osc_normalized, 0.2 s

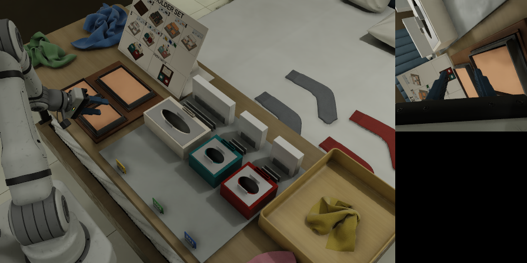R 426 386 110, 80 -20 -56, -48 34 -81, 48. Camera 32 -579 1145, 43 49 -76, 76 -66 0

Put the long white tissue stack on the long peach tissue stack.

[0.204, -0.131, 0.045, 0.162, -0.038, -0.369, 0.12]
